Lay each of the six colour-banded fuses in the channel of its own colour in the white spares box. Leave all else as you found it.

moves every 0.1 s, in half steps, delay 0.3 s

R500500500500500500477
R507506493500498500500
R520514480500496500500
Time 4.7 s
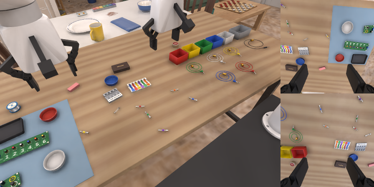C546 R517574380500600500417500444089e612493335 L440569331500600500417500444089e440509225

R536528465500492500500
R550544451500486500500
R560562441500482500500
R563574439500478500500
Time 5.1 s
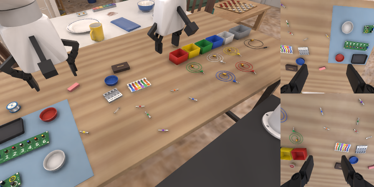C546 R520576378500600500418500443066e614493334 L440569331500600500417500444089e440509225

R563584439500476500500
R557590444500476500500
R547588454500478500500
R539586462500478500500
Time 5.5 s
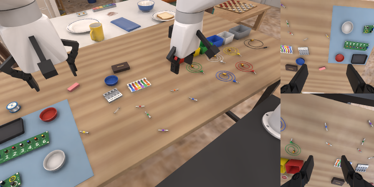C546 R533590365501600500428500431066e625493328 L440569331500600500417500444089e440509225

R526570475500482503500
R516554487499488501500
R504532496
R501520499500498500500
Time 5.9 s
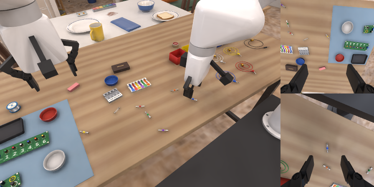C546 R543609355501600500440501420066e629493327 L440569331500600500417500444089e440509225

hold
hold
R500500500
hold
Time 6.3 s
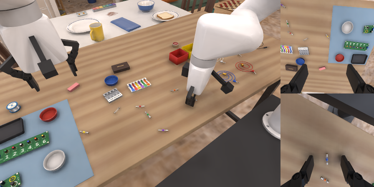C546 R544615354500600500443500418066e625493329 L440569331500600500417500444089e440509225

R500500500500500500460
R500500500500500500460
R500500500500500500460
R500500500500500500460
R500500500500500500467
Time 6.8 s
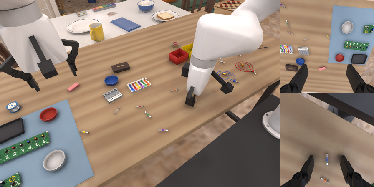C546 R544616354500600500444500417059e625493329 L440569331500600500417500444089e440509225

hold
hold
hold
hold
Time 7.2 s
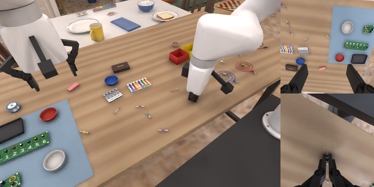C546 R544616354500600500444500417006e625493329 L440569331500600500417500444089e440509225

R496490501500502500500
R487474504500504500500
R464464512500508500500
R442462521500514500500
R419468526500518500500
R403474530500522500500
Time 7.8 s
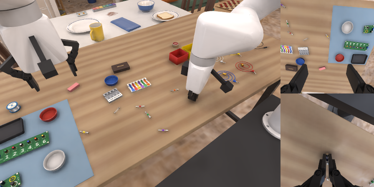C546 R543613355500600500442500418005e626493328 L440569331500600500417500444089e440509225

R396486534500524500500
R395492536500524500500
R396498534500524500500
R395504536501524501500
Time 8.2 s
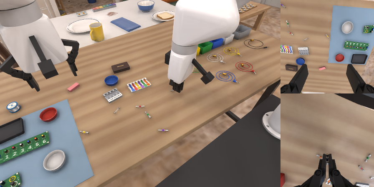C546 R526606360500600500432500427005e614493333 L440569331500600500417500444089e440509225

R399512534501524501500
R408518531500522500500
R422522526501520501500
R442528518501516501500
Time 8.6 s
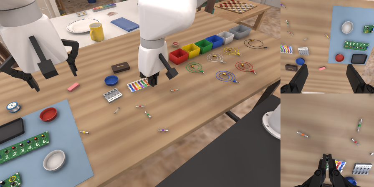C546 R503605368500600500420500440005e595498341 L440569331500600500417500444089e440509225

R460526511500510503500
R482520507501506501500
R496512504
R497508500
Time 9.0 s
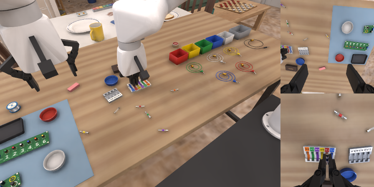C546 R486610374501600500412501453005e580507347 L440569331500600500417500444089e440509225

R500504500
hold
hold
hold
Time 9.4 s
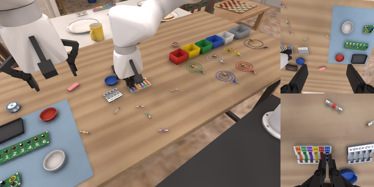C546 R483614375500600501410500456005e577509348 L440569331500600500417500444089e440509225

R500500500499500499540 L500500500500500500477
R500500500500498500540
R500500500500496500540
R501496499500496500540
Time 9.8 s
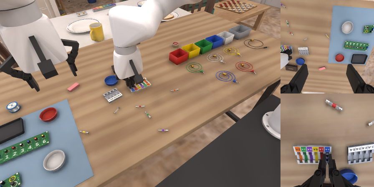C546 R483614375500600501410500456005e577509348 L440569331500600500417500444089e440509225

R503482503499498501523
R511464509
R528446520
R551440529
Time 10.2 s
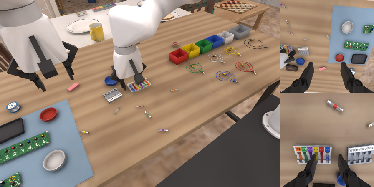C546 R483613374500600500411500454062e577509348 L440569331500600500417500444066e440509225

R570440543
R583446553
R587454555
R591458556 L501504499
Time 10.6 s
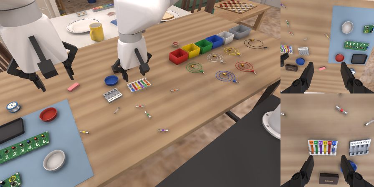C546 R490603378499600500412499453066e585504347 L440569331500600500417500444066e440509225

R597464559 L506518492500494500500
R595468561 L510540485500484500500
R594472559 L513568479500470500500
R595474561 L516592473500458500500
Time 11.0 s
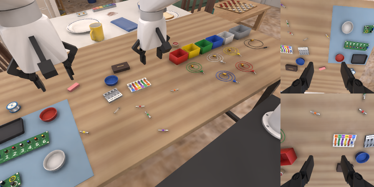C546 R509592390499600500412499453066e599497344 L440569331500600500417500444066e440509224

R594478559 L517610472500448500500e514494486
R594478559 L516622473500440500500e518488499
R587482555 L513614479501442501500
R576484546 L509600483503448500500
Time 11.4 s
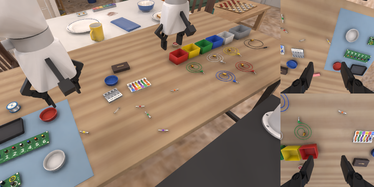C546 R530586403499600500412499453066e610494340 L443583327500600500430500428066e442509221

R556490535 L504574490503460500500
R539494526 L503554494503472500500
R522496514 L501530501503486500500
R508496506 L499516499
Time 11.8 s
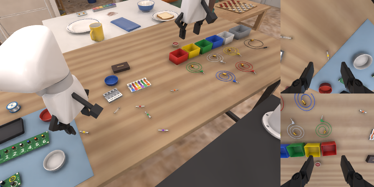C546 R548582415499600500412499453066e617493337 L446607322500600499466499406066e447504225

R503498503
hold
hold
hold
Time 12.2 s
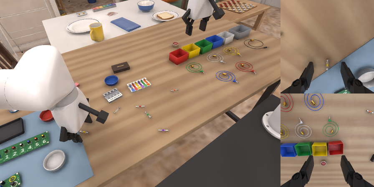C546 R554581418499600500412499453066e618493337 L446615322500600500479500402066e449502230

L501500501500500500460
L500500500500500500460
L500500500500500500460
L500500500500500500460
